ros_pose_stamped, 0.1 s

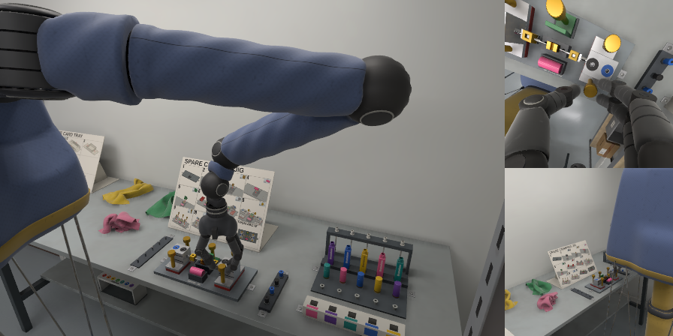R 406 -343 901, 0 0 -100, 33 -95 0, 28, tips 0 -26 177, 15 25 178, -15 24 178. Base. Camera -276 -783 1543, 83 40 -38, 42 -91 -3
pose: {position: {x: 0.4060, y: -0.3430, z: 0.9006}, orientation: {x: -0.986, y: -0.165, z: 0.000, w: 0.001}}
gripper: {position: 0.0283}
thumb: {thumb_x: 0.0000, thumb_y: -0.0262, thumb_z: 0.1767}
index: {index_x: 0.0152, index_y: 0.0247, index_z: 0.1781}
middle: {middle_x: -0.0152, middle_y: 0.0245, middle_z: 0.1776}
base: {forward: 0.0000, left: 0.0000, turn_left: 0.000}

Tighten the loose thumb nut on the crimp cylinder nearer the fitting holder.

pose: {position: {x: 0.4057, y: -0.3436, z: 0.9008}, orientation: {x: -0.964, y: -0.267, z: 0.000, w: 0.002}}
thumb: {thumb_x: 0.0000, thumb_y: -0.0260, thumb_z: 0.1767}
index: {index_x: 0.0152, index_y: 0.0245, index_z: 0.1781}
middle: {middle_x: -0.0152, middle_y: 0.0246, middle_z: 0.1775}
